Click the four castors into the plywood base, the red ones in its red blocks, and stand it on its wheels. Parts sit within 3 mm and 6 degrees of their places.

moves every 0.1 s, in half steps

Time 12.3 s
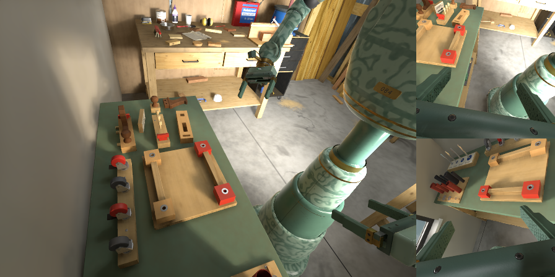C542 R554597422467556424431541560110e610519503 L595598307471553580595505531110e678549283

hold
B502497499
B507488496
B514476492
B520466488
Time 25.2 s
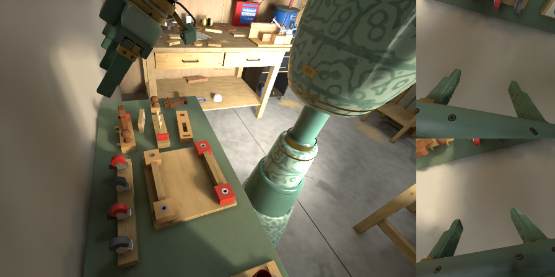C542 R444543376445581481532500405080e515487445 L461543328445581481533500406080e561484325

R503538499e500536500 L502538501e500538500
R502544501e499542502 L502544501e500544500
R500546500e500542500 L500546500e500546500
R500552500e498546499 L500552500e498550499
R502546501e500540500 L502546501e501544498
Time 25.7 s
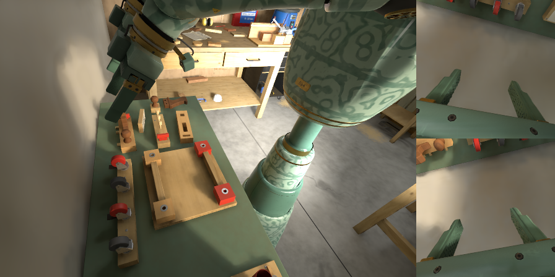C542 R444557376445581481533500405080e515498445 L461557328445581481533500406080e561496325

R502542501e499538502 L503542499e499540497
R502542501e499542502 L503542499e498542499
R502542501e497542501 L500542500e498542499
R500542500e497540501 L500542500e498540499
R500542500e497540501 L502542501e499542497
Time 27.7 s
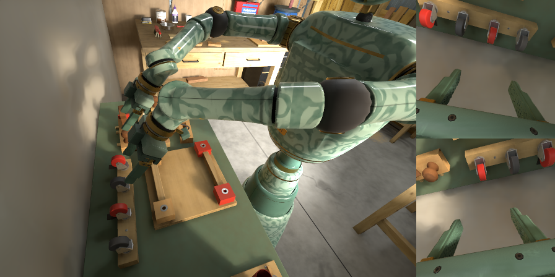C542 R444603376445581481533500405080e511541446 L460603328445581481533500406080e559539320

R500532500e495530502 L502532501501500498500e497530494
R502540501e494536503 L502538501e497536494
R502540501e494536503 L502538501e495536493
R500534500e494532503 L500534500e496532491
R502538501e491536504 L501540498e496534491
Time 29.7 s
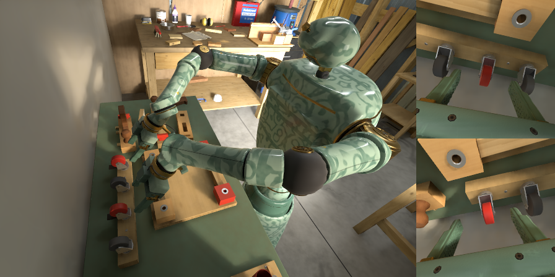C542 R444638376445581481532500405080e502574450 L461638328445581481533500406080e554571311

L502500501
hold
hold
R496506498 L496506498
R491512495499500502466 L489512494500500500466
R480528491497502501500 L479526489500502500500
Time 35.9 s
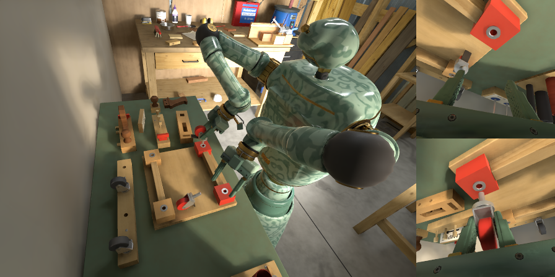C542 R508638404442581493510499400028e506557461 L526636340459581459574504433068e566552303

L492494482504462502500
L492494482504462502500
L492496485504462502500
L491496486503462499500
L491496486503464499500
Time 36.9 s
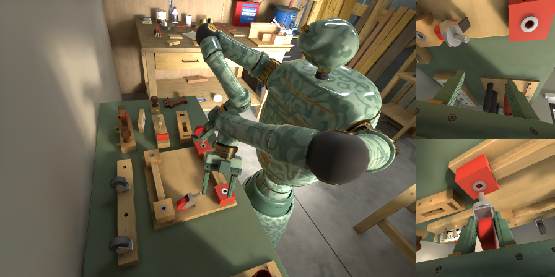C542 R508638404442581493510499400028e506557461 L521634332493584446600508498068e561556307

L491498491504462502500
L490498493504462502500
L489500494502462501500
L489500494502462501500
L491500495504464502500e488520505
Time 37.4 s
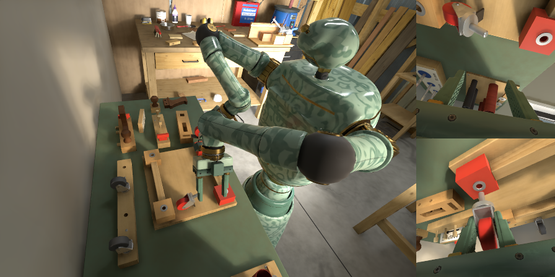C542 R508638404442581493510499400028e506557461 L518634330509585448595509530068e559559309

L490500497504464502500e490522501
L488502498504462502500
L487502500504462502500
L487500500502464501500
L488502501502462501500
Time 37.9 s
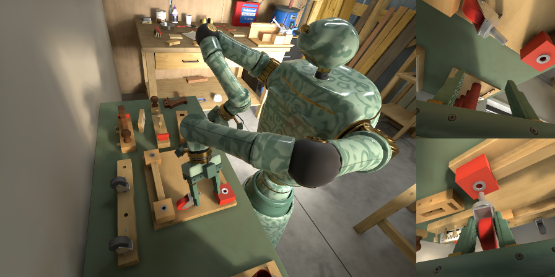C542 R508638404442581493510499400028e506557461 L514635329526587458576508564068e556564311

L487504502504462502500
L486504504504464502500
L486504504504464502500
L486504504504462502500
L486504504504462502500
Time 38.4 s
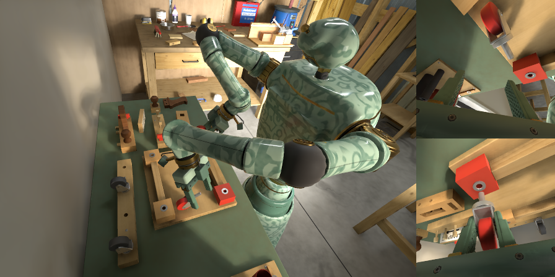C542 R508638404442581493510499400028e506557461 L511636330537589473548506587068e553569314

L484504505502462501500
L483506507502462501500
L484506509504462502500
L484504509504464502500
L483504507504464502500
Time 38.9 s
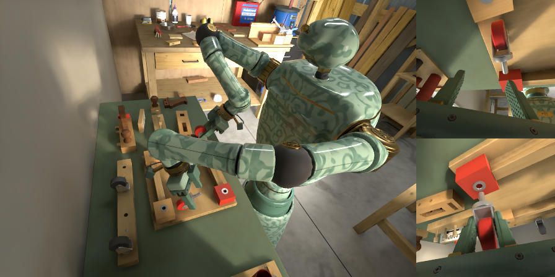C542 R508638404442581493510499400028e506557461 L506637332543590490515504599068e551575317

L482506508504462502500
L481506510504462502500
L481506510502462501500
L481506510502464501500
L483506511504468502500
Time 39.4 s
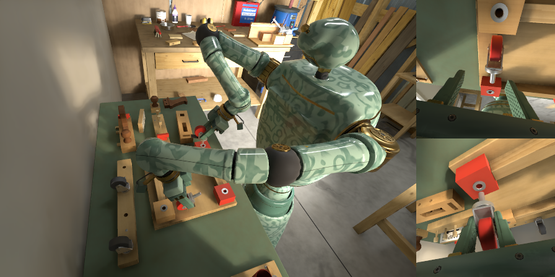C542 R508638404442581493510499400028e506557461 L500639334543590508479501598068e548581321

L485506508504472502500
L491504504502482501500
L495502504499492502500
L498500504499498502500
hold
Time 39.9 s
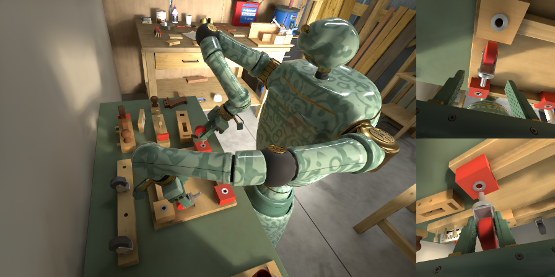C542 R508638404442581493510499400028e506557461 L498640336540590515465500594068e548583322

hold
L502506501
L502518501500500500481
L505536503
L508548507498500499500
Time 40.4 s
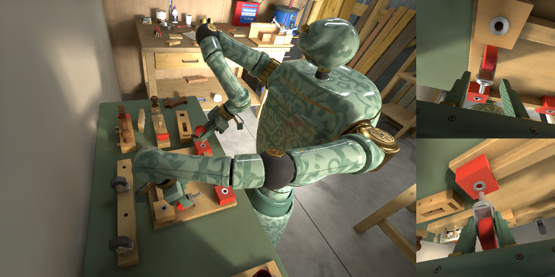C542 R508638404442581493510499400028e506557461 L499646336540590515465500594049e548585322

L512548507
L513538505
L510522503
L508510502
L504502502
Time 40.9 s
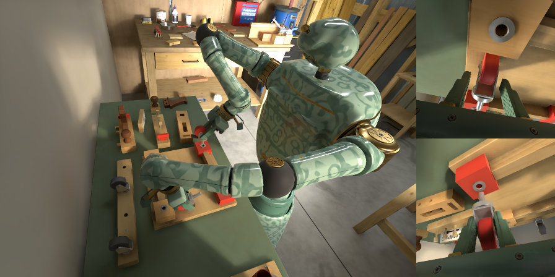C542 R508638404442581493510499400028e506557461 L501654337541590514465501594049e549590319

hold
hold
L500498500500500500460
L500498500500500500460
L502500501500500500462
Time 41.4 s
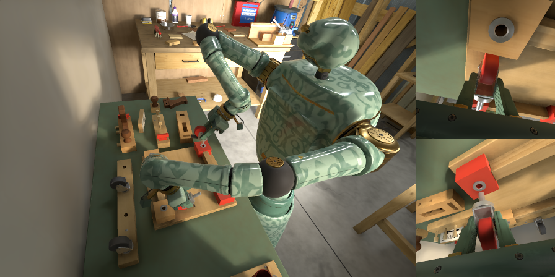C542 R508638404442581493510499400028e506557461 L501654337541590514465501594029e549590320

hold
L502498501
L502494501
L503484499
L501462498
L501446498
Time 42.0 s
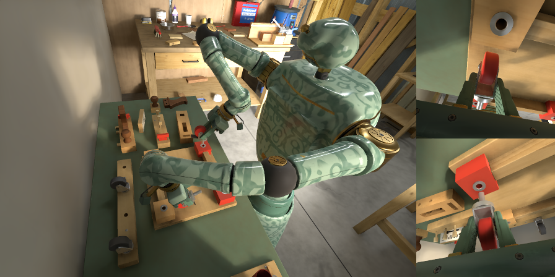C542 R508638404442581493510499400028e506557461 L501648337541590514465501594029e549587319

L503440499501502503500
L505444498502506505500
L511462497505514512500
L514480494507520520500
L515490492510522524500e536502433
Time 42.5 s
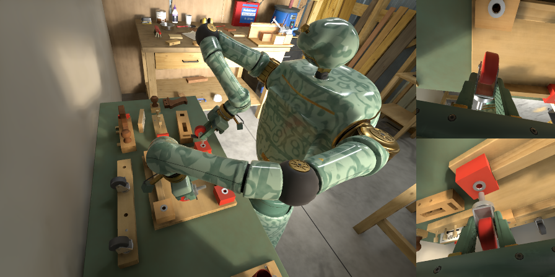C542 R508638404442581493510499401028e506557461 L503639336532594513477494597029e554579309

L515492492511524526500e541508433
L516496495511524526500
L516496495514524525500
L516496495514524525500
L518494496514524525500
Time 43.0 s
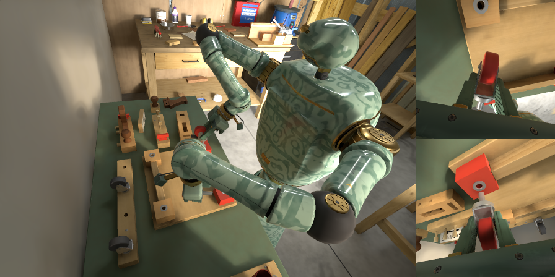C542 R508638404442581493510499401028e506557461 L507638334511598519503481598029e565582293

L518494496514524525500
L517496498516524525500
L517496498516522525500
L519494499516520525500
L518492501518520526500
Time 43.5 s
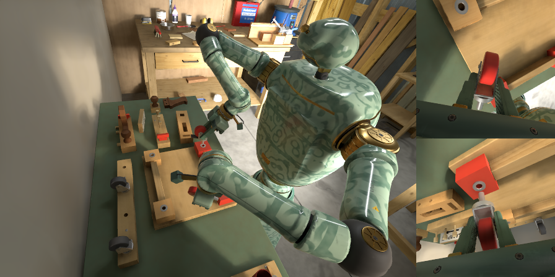C542 R508638404442581493510499401028e506557461 L511637334493594532529471591029e577587282

L519494503520520527500
L519494503520520527500
L519494503520518527500
L518494505520516527500
L520494506520516527500
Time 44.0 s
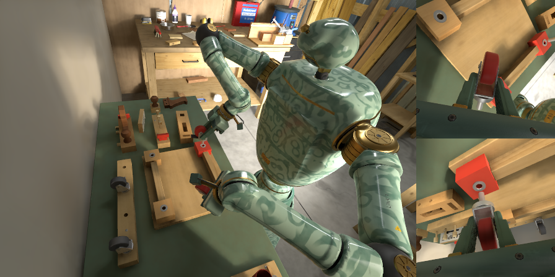C542 R508638404442581493510499401028e506557461 L515636335479585549550466580029e592594275

L520494509522514528500
L519494510522512530500
L519494510522510530500
L519494510521508529500
L518494512521508529500
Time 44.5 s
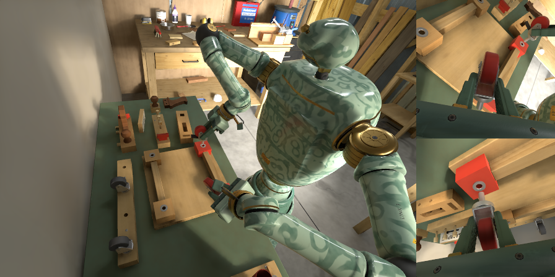C542 R508638404442581493510499401028e506557461 L521635337463563568568469566029e607601271

L517496514522506530500
L516496513521504532500
L517494514521502532500
L517494516520500531500
L516496517519498533500
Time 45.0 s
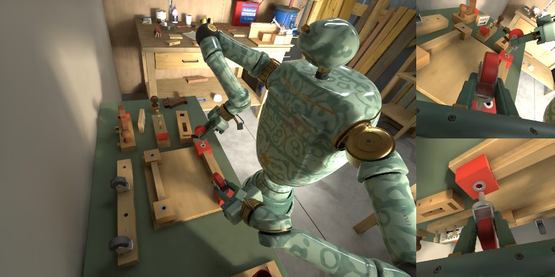C542 R508638404442581493510499401028e506557461 L525634341449536578578480560029e619608271

L517496516518498535500
L518496517516498534500
L516496517514496533500
L514498517512496532500
L512504511508498527500
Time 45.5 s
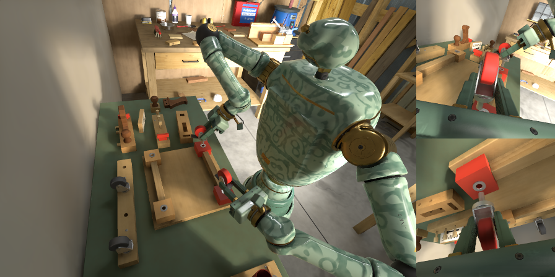C542 R508638404442581493510499400028e506557461 L529634345440509579579496561029e629619276

L510512507506498519500
L504512505504498509500
L501508503503500504500
hold
hold
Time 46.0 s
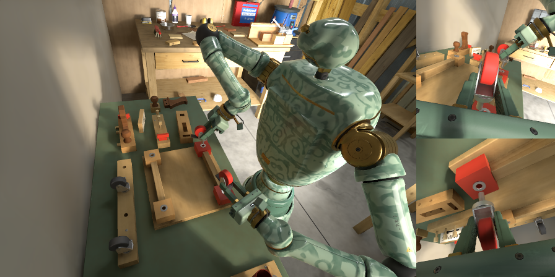C542 R508638404442581493510499400028e506557461 L529636346439503579579500561029e631625280

hold
L503502504
R502502501 L503506506
R504504502 L504510514
R506506501 L506514519498500499500
R506506501501500503500 L506516519
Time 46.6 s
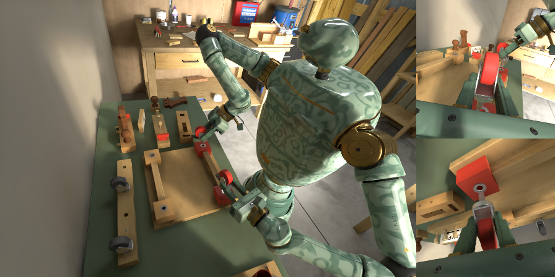C542 R508639404442581494510499400028e506558460 L530638349439504579579500561029e631627280

R504506502 L506514514
R502504501 L504508509
R502504501 L502504505
R502510501 L501510503
R500516500 L502516501
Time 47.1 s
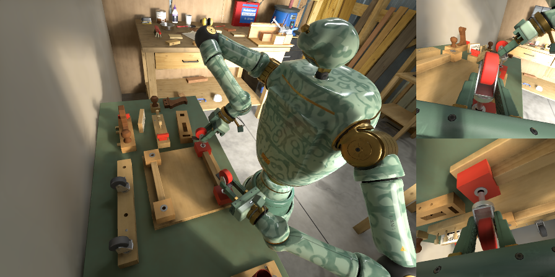C542 R509641405441580494510500400028e505559458 L531642351439504579579500561029e631629281

R500520500 L503522499
R500522500 L502524501
R500524500 L502524501
R500526500 L501526498498500499500
R500524500 L500524500
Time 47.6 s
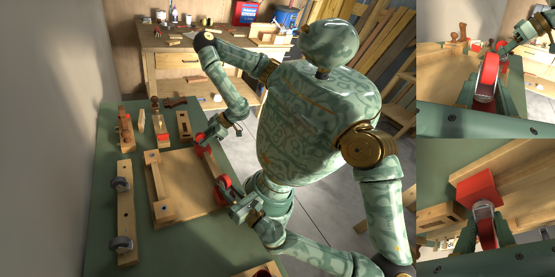C542 R509648405441580494510500400028e504563455 L531648351439505579579500561029e632632284

R500522500 L502522501
R500522500 L500522500
R498524499 L500524500
hold
R498522499
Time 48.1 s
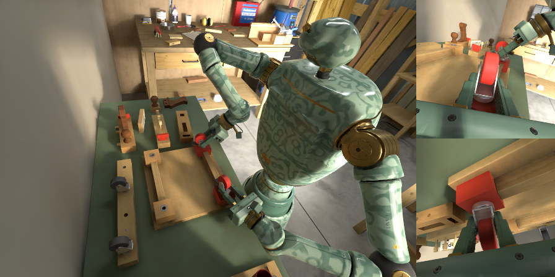C542 R509648405439579494509500400029e504564453 L531649351439503579579501561029e632633285

R500514500 L502516501
R500506500 L502508501
R500500500 L502502501
R500494500 L502496501
hold
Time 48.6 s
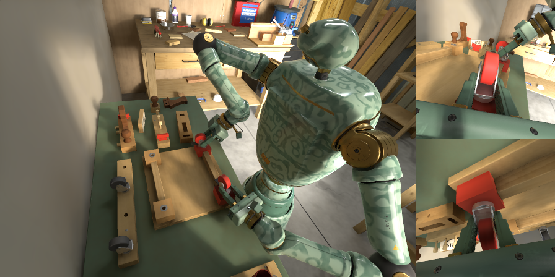C542 R509648405440580494510500400029e504564454 L531649351439504579579500561029e632633285

hold
R503494499 L503496499
hold
R503496499498500499537 L503498499498500499537
R503500499 L503500499
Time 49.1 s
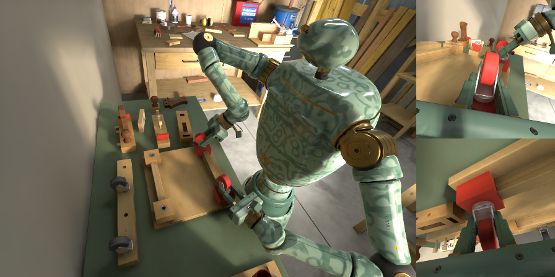C542 R508648404441580494510499400040e504563455 L531649351439505579579500561029e632633284

R504504502 L503500499e497494496
R502506501 Le497496496
R500502500 L500502500500500500500
R502494501 L502494501
R504484502 L504482497
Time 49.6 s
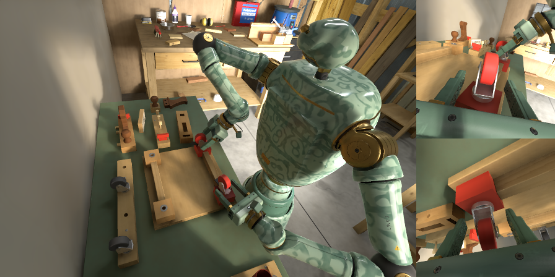C542 R509648404441580493510499400065e504564455 L531648351439505579579500561066e632632284

R506464501 L506458494
R506444501 L507436490
R502438496 L507428488495502502500
R494446490502498501500 L503432486491504504500
R478470477 L488454484483506507500
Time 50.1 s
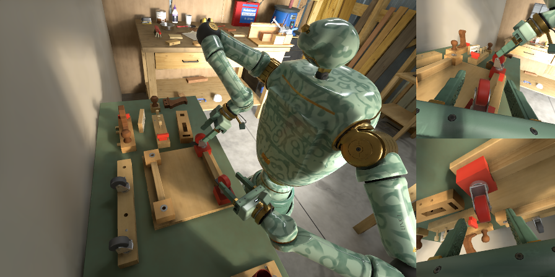C542 R509635404441580493511499401065e507555459 L532633348440507579580503560066e632621277

R462492466499496502500 L475476482473506508500
R454504459499496502500 L468486480468508508500
R454506459501494503500 L466488479466510509500
R456506460501494503500e492518489 L464488478465510511500
R454508459498496504500 L464488478463510510500e456470490
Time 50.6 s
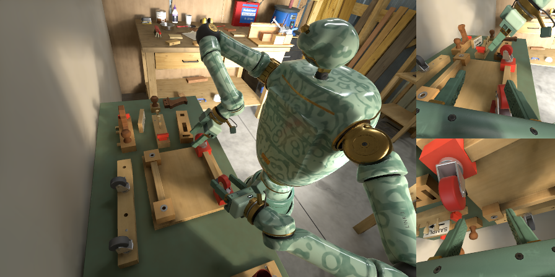C542 R498635393440579491514500401065e506557456 L524628342445526579583526549066e622613273

R454508459498496504500 L464490478464510508500
R453506461498494504500 L464490478464510508500
R454506459499494502500 L467494477464510508500
R452506458499494502500 L467494477464510508500
R454506459499494502500 L465496477464512508500
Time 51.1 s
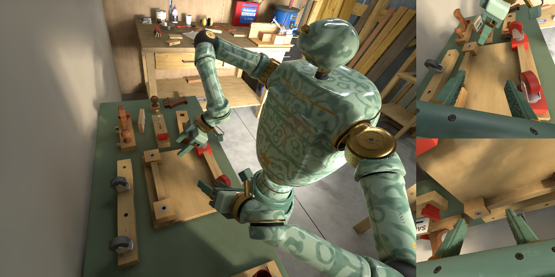C542 R485637382439578488519500402065e505562451 L514626336450548572584545529066e610606272

R454506459498494504500 L465496477465512506500
R454506459498494504500 L467498477465512506500
R454506459 L465498477465512506500
R456506460499496502500 L465500477465512506500
R454504459500494504500 L465502477465514506500
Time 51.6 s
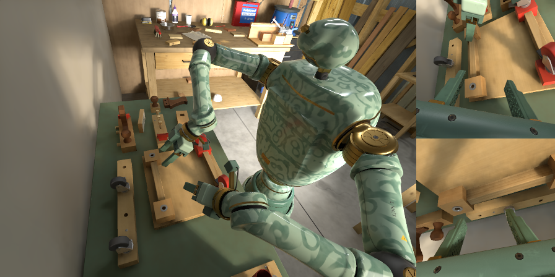C542 R472639371438577485523500403065e504567445 L504626329455567559584555502066e597600274

R454506459500494504500 L467504477464514508500
R455506457498494504500 L467504477465514506500
R455506457499494502500 L468506476465516506500
R454504459499494502500 L466508475465516506500
R454506459498494504500 L467510477465516506500
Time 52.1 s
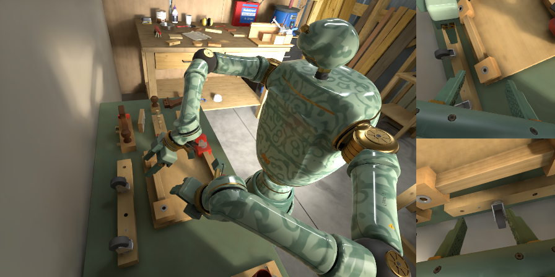C542 R459641359437576482528500404065e505573436 L495628323458581541578555471066e586593277

R456506460498494504500 L467510477465516506500
R463504464 L467510477467516507500
R469502469499496502500 L468512476467516507500
R481502481 L468514476467518507500
R492500493 L465514477467518507500
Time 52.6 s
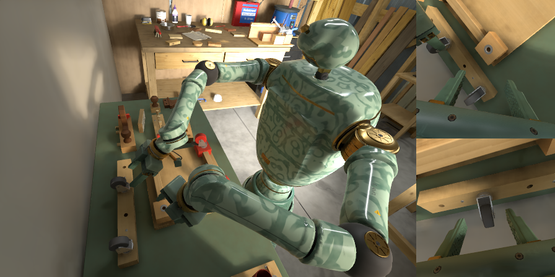C542 R450642351437575479531500405065e508580427 L486631316459589521569545443066e578588282

L464512478467518507500
R500498500 L467514477467518507500
L468516476468518508500
L467518477468518508500
L466516479467520510500
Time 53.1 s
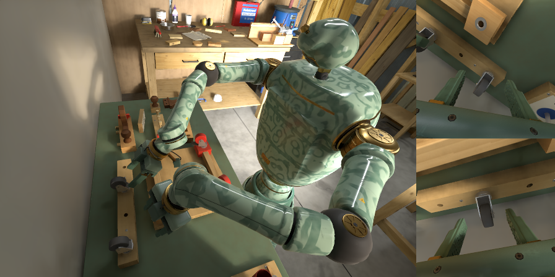C542 R449642351437575479531500405065e508580427 L476636309455589501554528421066e571586288

L466516479467520510500
L468518478468518508500
L468518478470518509500
L469514481472518510500
L474512486476516507500
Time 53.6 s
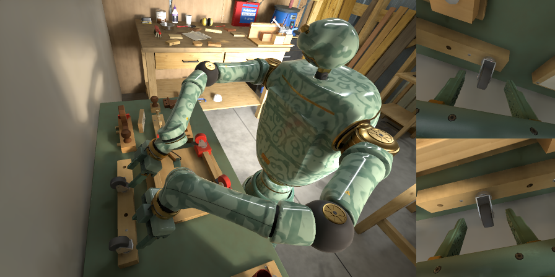C542 R449642351437575479531500405065e508580427 L467641303447584485537506407066e566588292

L484506491484510505500
L493504496494504503500
L498500499
L500498500499500502500
hold
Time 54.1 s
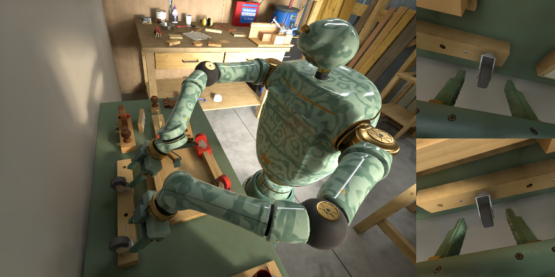C542 R449642351437575479531500405065e508580427 L465642302444581481532500405066e565588293

hold
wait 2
R498506499 L498506499
R492514498500500500480 L493516496500500500480
R479528493500502500500 L480534494
R468538492 L473546492
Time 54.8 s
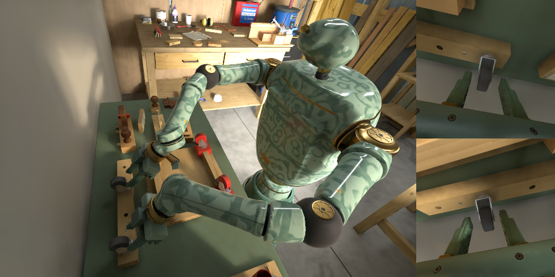C542 R447646350437575479531500405045e509584425 L463645301444581481532500405046e563591295

R469542490 L472546489497498501500
R473532492 L475536491
R483518493 L487522495
R493508496 L495510497
L498502499
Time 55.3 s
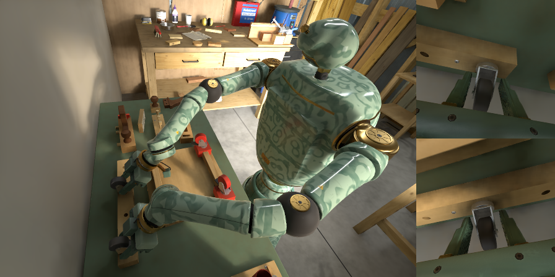C542 R441653348437575480530500405045e513593418 L457654299444581480533499406046e559596302

R502500501
hold
R500498500500500500460 L502498501500500500460
R500498500500500500460 L502498501500500500460
R502500501500500500462 L500498500500500500465
